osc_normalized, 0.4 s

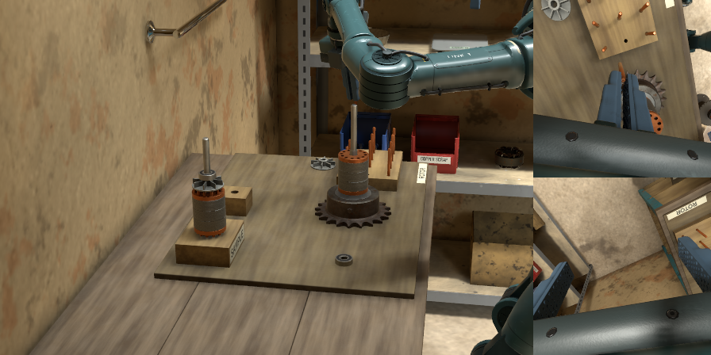R 290 -202 1194, 0 0 -100, 0 100 0, 110. L 458 142 1050, -6 -22 -97, -96 27 0, 5. Base. Camera -180 1789 1579, 42 -82 -38, -89 -45 -2

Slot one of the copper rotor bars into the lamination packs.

[0.000, 0.000, 0.000, 0.000, 0.000, 0.000, -1.00, 0.046, 0.216, 0.058, -0.005, 0.003, -0.433, 0.99, 0.000, 0.000, 0.000]
